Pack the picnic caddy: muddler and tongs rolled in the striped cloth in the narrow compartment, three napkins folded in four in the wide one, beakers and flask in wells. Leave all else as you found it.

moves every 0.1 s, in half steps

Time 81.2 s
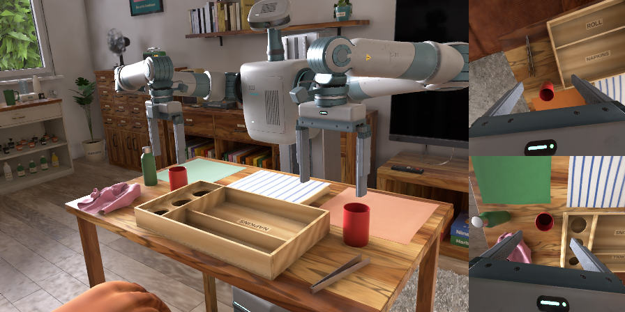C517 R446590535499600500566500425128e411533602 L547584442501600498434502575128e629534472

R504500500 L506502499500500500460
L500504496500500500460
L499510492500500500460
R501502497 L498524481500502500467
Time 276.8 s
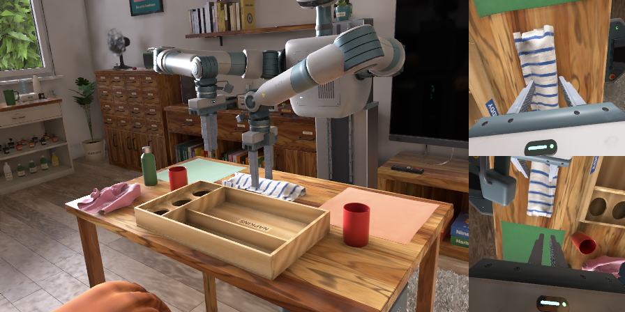C517 R476593565499600500436499424016e443517633 L517619547500600500564500577064e585520493

L502512496
L500510497
hold
hold
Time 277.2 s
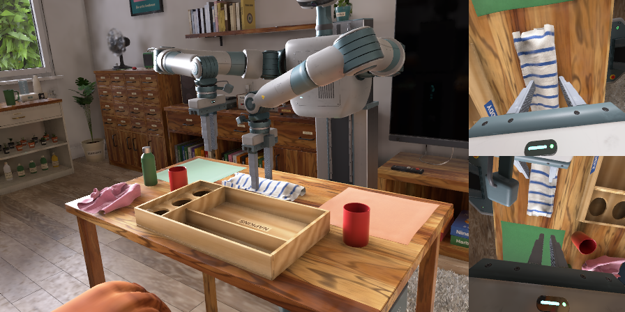C517 R476593565499600500436499424016e443517633 L516620547500600500564500577064e584521493

L503504497
Le443494535
hold
hold
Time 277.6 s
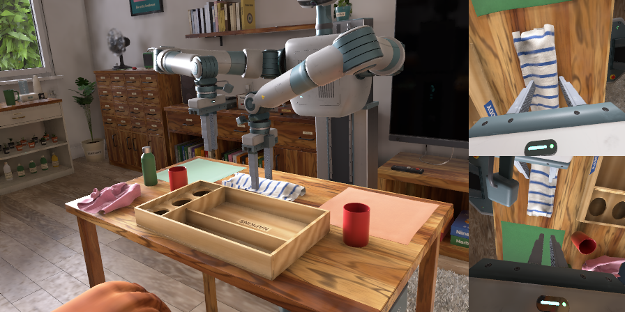C517 R476593565499600500436499424016e443517633 L516620547500600500564500577064e584520493

hold
L502502496
L500502494
L497502490
L494502487
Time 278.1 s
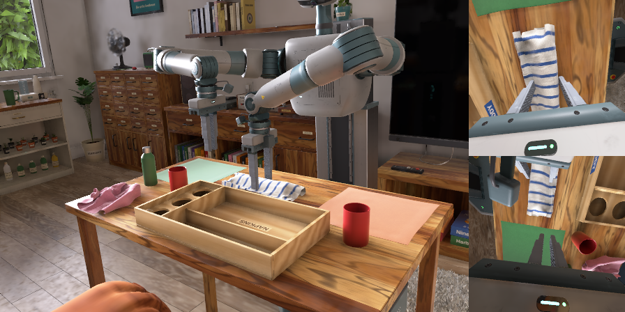C517 R476593565499600500436499424016e443517633 L516620547500600500564500577064e584520493

L494502487
L497502490
hold
hold
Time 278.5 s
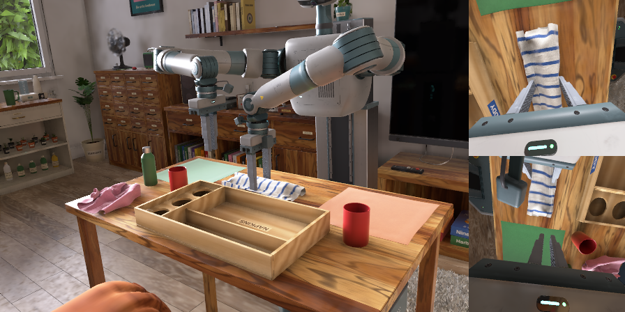C517 R476593565499600500436499424016e443517633 L515620545500600500564500577064e584520493

hold
hold
hold
L503504497498500501497
hold
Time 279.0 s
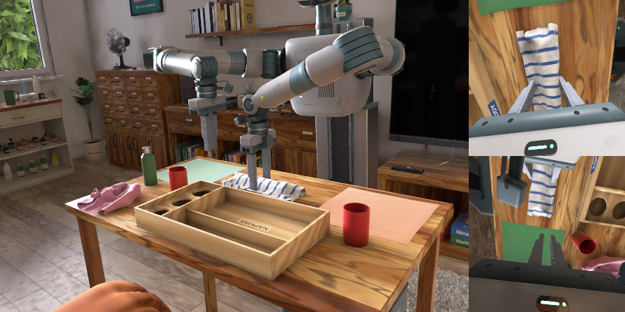C517 R476593565499600500436499424016e443517633 L515620545500600500564500577061e584520493

L503502497500500500497
hold
L503502497500500500497
hold
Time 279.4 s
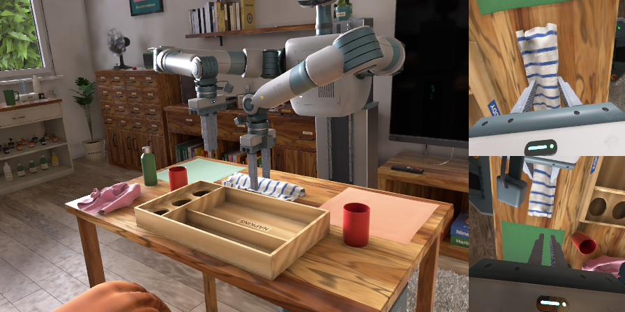C517 R476593565499600500436499424016e443517633 L515620545500600500564500577055e584520493

L503502497500500500497
hold
L500502497500500500497
hold
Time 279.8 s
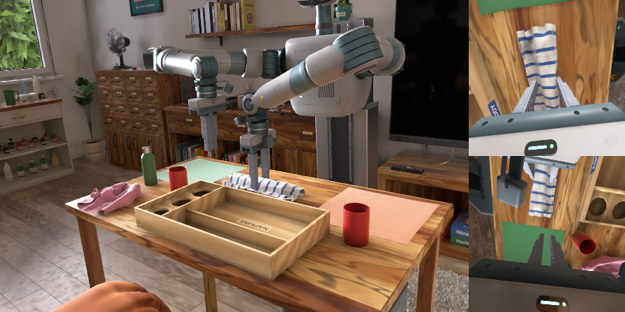C517 R476593565499600500436499424016e443517633 L515620545500600500564500577049e584520493

L503504497498500501497
hold
L503502497500500500497
hold
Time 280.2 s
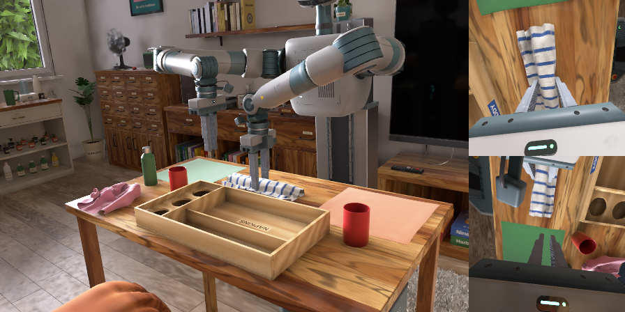C517 R476593565499600500436499424016e443517633 L515620545500600500564500577043e584520493

L503502497500500500497
hold
L503502497500500500497
hold
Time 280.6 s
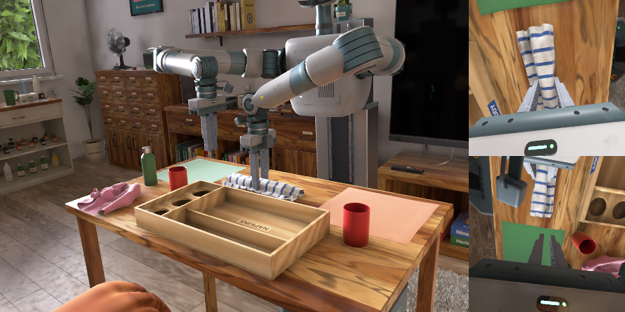C517 R476593565499600500436499424016e443517633 L515620545500600500564500577038e584520493

L502502496500500500497
hold
hold
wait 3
L503502497498500501497
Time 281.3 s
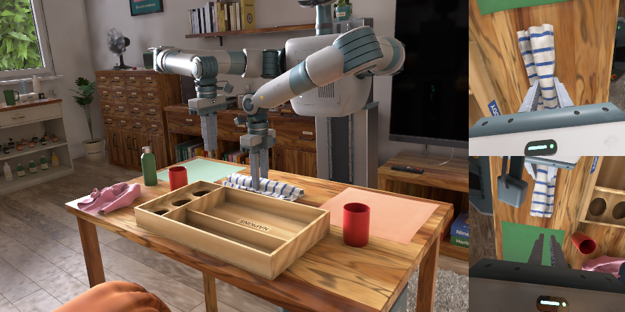C517 R476593565499600500436499424016e443517633 L515620545500600500564500577035e584520493

L503500497498500501508
L503494497
L503488497500500500500
L502480499
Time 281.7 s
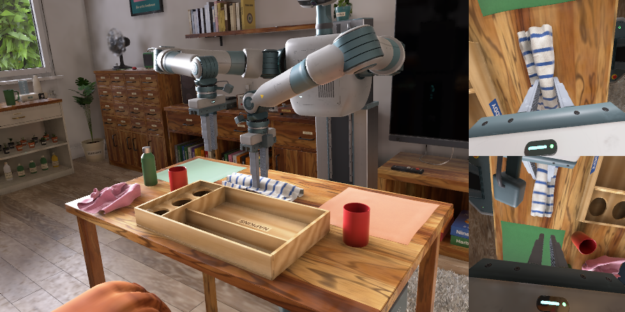C517 R476593565499600500436499424016e443517633 L515619545499600500564500577035e584520493

L503474497
L502468496
L505462493
L504456489
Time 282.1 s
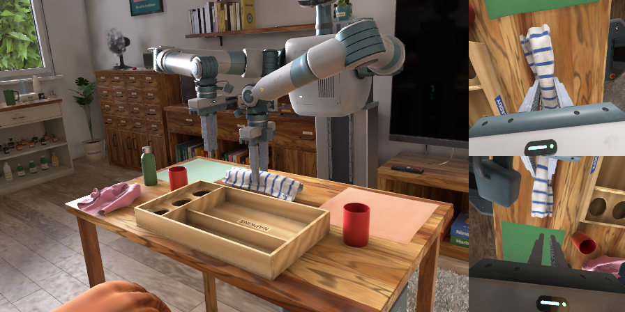C517 R476593565499600500436499424016e443517633 L515613545500600500564500577035e585517493

L504452486e457464533
L503448485e456462534
L503446485e456462534
L504450486e459464532
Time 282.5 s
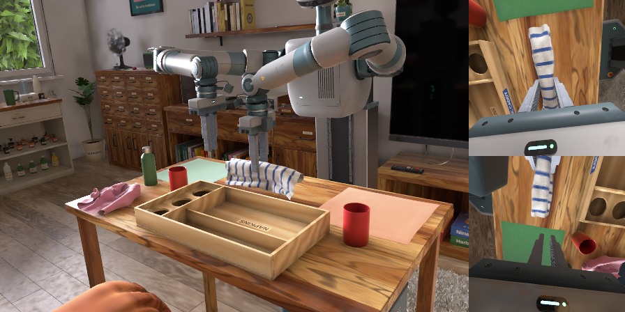C517 R476593565499600500436499424016e443517633 L515604543500600500564500577035e588511492

L504458486
L504472489
L504482492
hold
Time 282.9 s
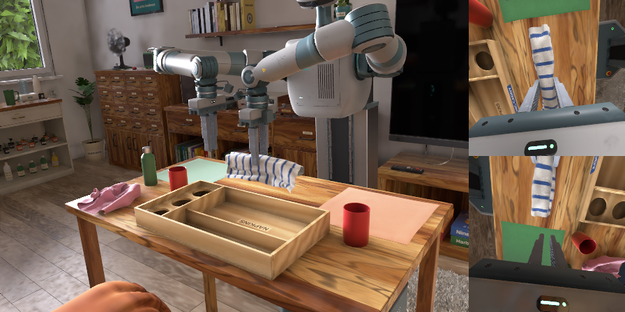C517 R476593565499600500436499424016e443517633 L515599542500600500564500577035e590508492

hold
hold
hold
hold
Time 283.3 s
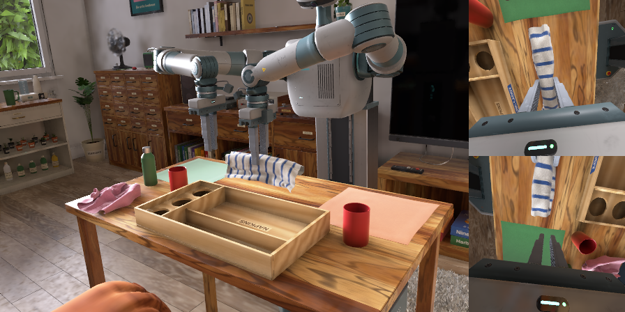C517 R476593565499600500436499424016e443517633 L515599542500600500564500577035e591508492

hold
hold
B501500500
B503500500
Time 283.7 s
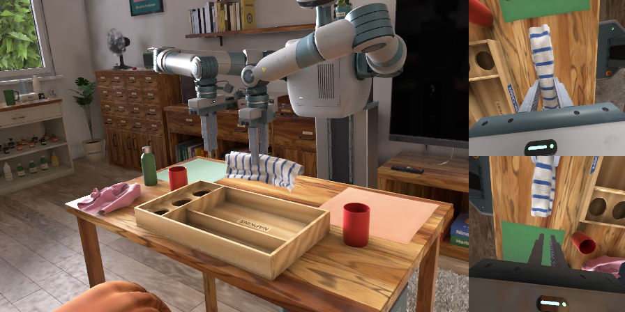C517 R476593565499600500436499424016e443517633 L515599542500600500564500577035e591508492

B504501500
L502502496 B506501500
B507502501
B509502501
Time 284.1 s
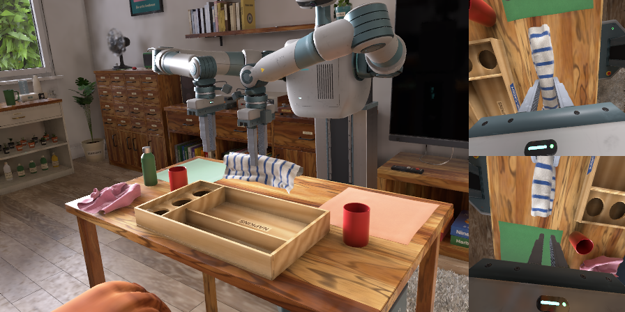C517 R475593562499600500436499423016e442517631 L514599539500600500564500577035e590508490

B509502500
B510501500
B511502501
B511502501
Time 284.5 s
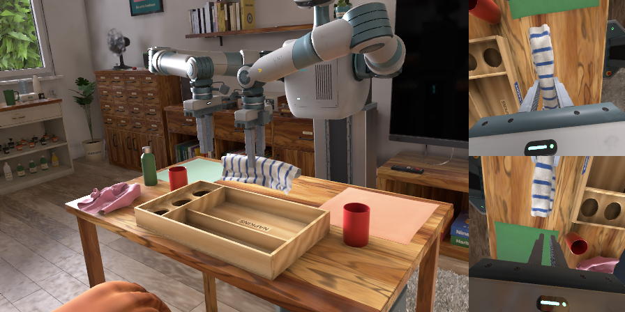C517 R473593558499600500436499423016e440517627 L512599535500600500564500577035e588508486

B510502500
B509501500
B509502501
B508501501
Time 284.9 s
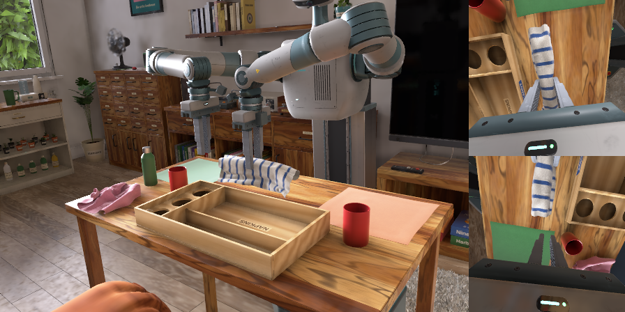C517 R471593555499600500436499423016e438517624 L510599532500600500564500577035e586508483

B507501500
B506501500
hold
B502500500
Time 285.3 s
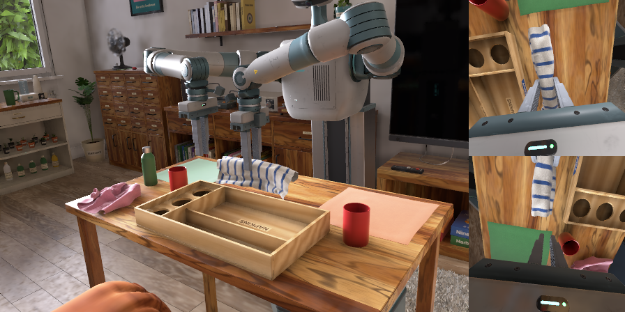C517 R470593553499600500436500423016e437517621 L509599530500600500564500577035e585508481

hold
B502501500
B504501500
B507501501
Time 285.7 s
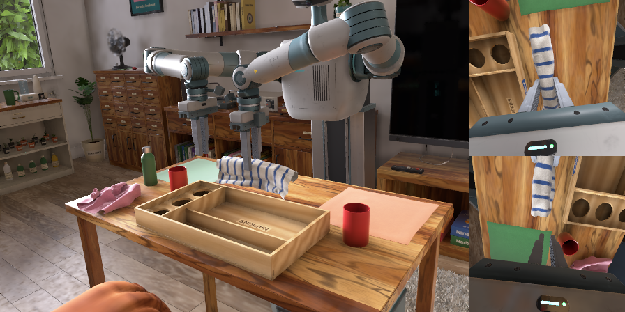C517 R469593552499600500436499423016e436517621 L509599529500600500564500577035e584508480

B509501501
B510502501
B510502500
B509502500
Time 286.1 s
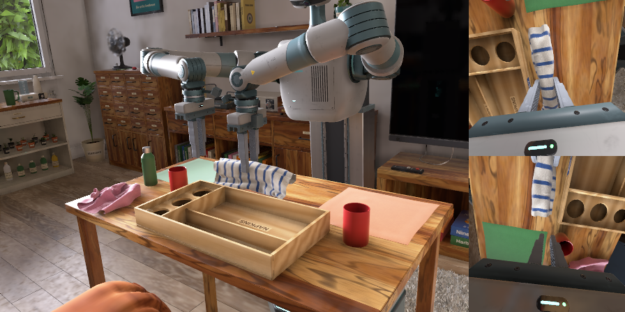C517 R467593548499600500436500423016e434517617 L507599525500600500563500577035e583508476

B508502500
B506501500
B504500500
hold
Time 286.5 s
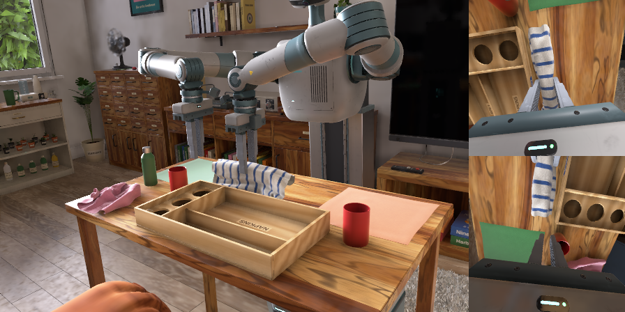C517 R466593546499600500436500423016e433517615 L505599523500600500563500577035e581508474

hold
hold
hold
hold
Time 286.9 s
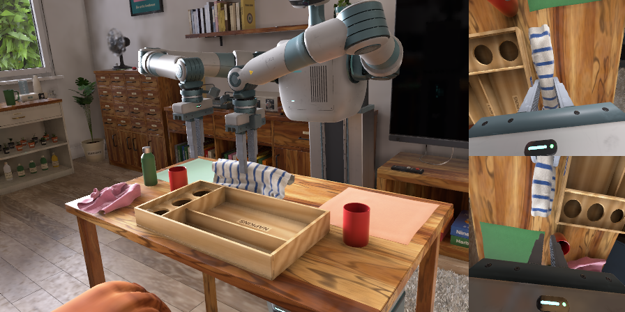C517 R466593546499600500436499423016e433517615 L505599523500600500563500577035e581508474

hold
hold
R504500502 L506500501
L507498496
L513498484
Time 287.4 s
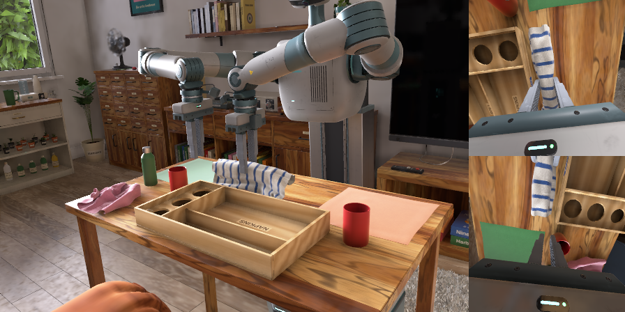C517 R466593547499600500436499423016e433517615 L506599523500600500563500577035e581508474

L517498470
L524496454
L528496443
L531494438500502500500
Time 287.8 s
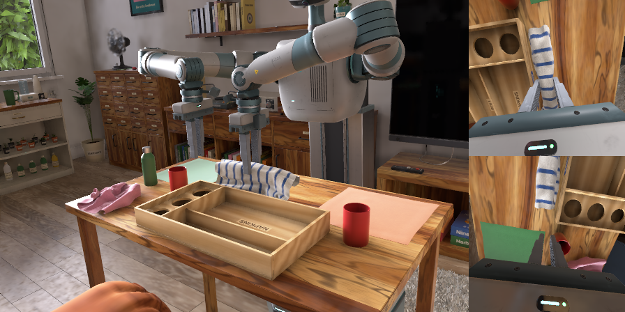C517 R466593547499600500436499423016e433517615 L509598518500600500563500577035e587508471

L532494435
L530494433e482492510
L526496434e482488510
L518498433
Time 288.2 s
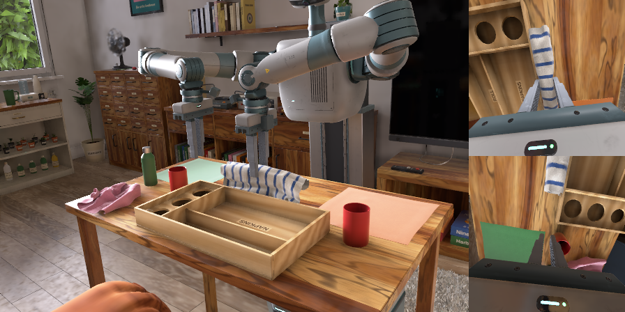C517 R466593547499600500436499423016e433517615 L513597507500600500564500577035e595508468

L509500433
L498502432
L489504431
L485506432
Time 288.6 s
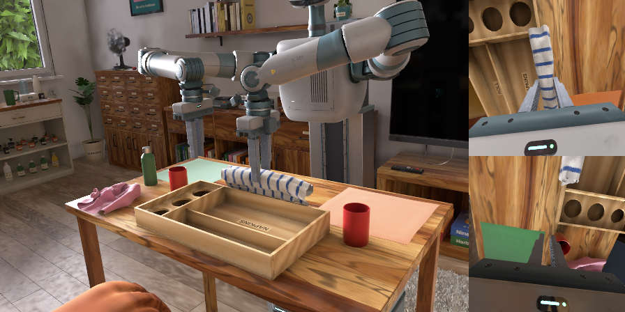C517 R466593547499600500436499423016e433517615 L513597497500600500564500577035e599510467

L482508432
L478510435e427504522
L473512436e421504524
L467516441e414504527
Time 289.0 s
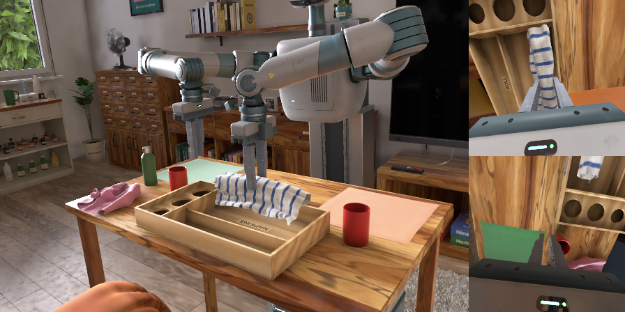C517 R466593547499600500436499423016e433517615 L509598486500600500564500577035e598513467

L467520444
L464522447
L464522450
L466522456
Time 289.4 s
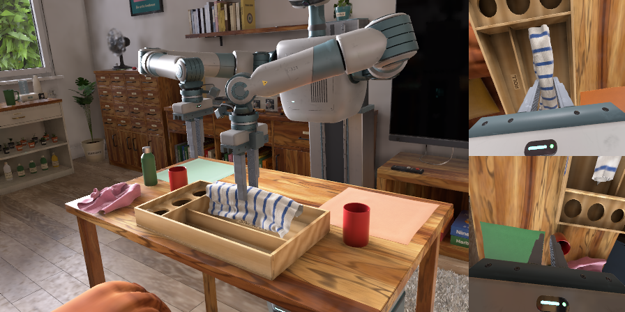C517 R466593547499600500436499423016e433517615 L503601477500600501564500577035e593516467

L472520463
L480512473
L490508482
hold
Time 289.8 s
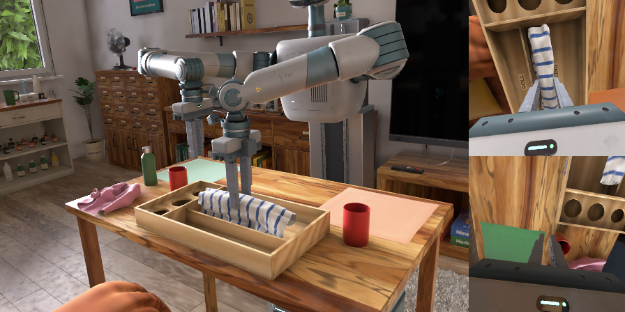C517 R466593547499600500436499423016e433517615 L499604472500600500564500577035e589519468

hold
hold
hold
hold
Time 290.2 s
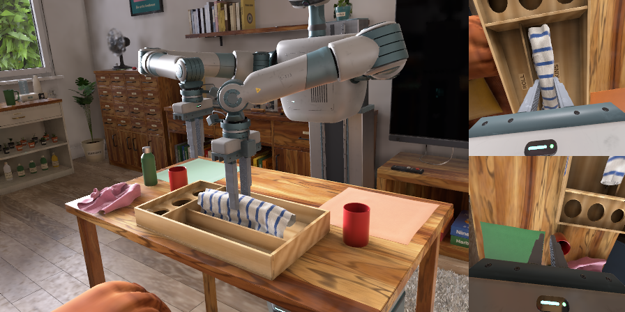C517 R466593547499600500436499423016e433517615 L498604472500600500564500577035e589520468

hold
hold
hold
hold
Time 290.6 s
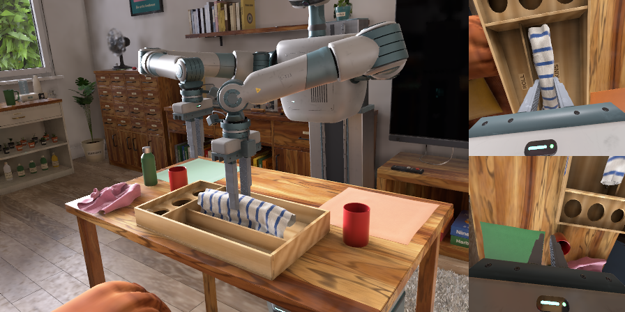C517 R466593547499600500436499423016e433517615 L498604472500600500564500577035e589520468

hold
hold
hold
L500502497
L499504496
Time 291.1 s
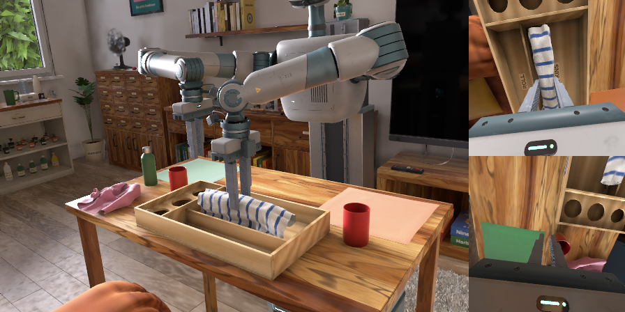C517 R466593547499600500436499423016e433517615 L498604472500600500564500577035e589519468

L495508491
L493512485500502500500
L487514477
L484514472
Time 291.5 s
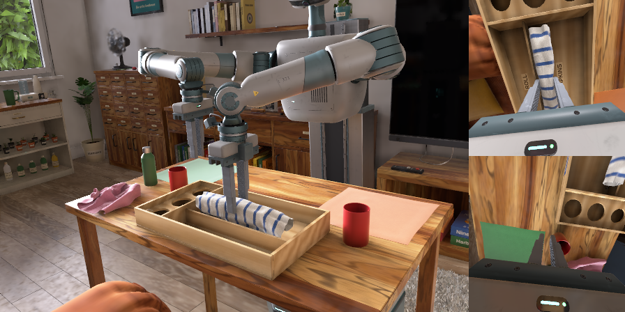C517 R466593547499600500436499423016e433517615 L496606469500600500565500576035e587521469

L480514470e414504537
L479512468
L476508465
L476504465
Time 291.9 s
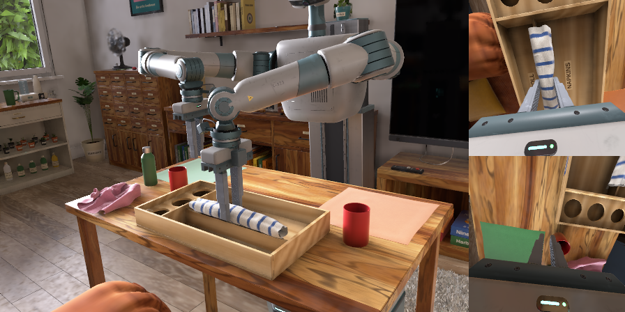C517 R466593547499600500436499423016e433517615 L492607464500600500565500576035e582523471

L475504466
L476504468
L479506471
L484504474
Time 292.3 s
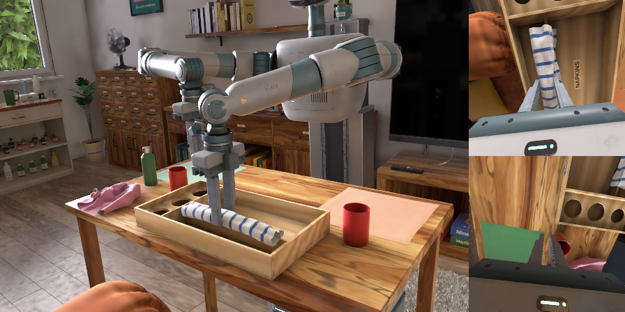C517 R466593547499600500436499423016e433517615 L488608459500600500565500576035e577526473

L490504482
L494502489
hold
L500500497499500498500
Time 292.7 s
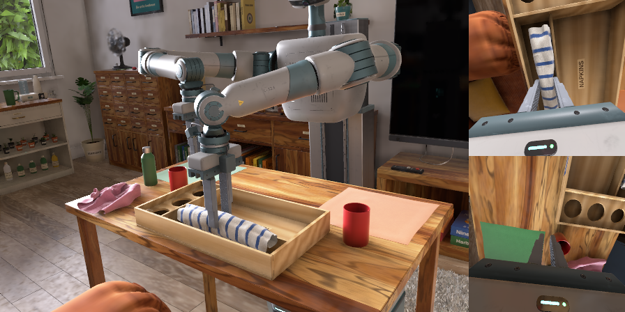C517 R466593547499600500436499423016e433517615 L486608457500600500565500576035e574527474

hold
hold
L504502499
hold
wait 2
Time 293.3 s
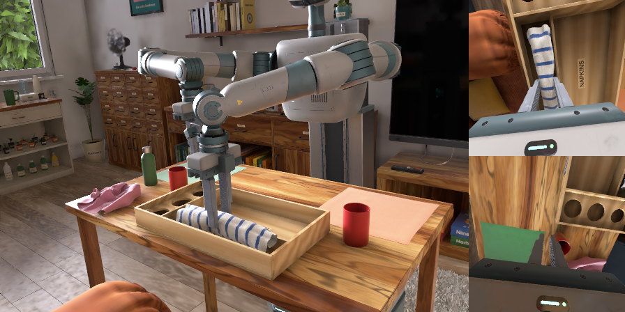C517 R466593547499600500436499423016e433517615 L486608457501600500565500576035e574527475

L504502502
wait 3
L504502499
L504504499
L504508499
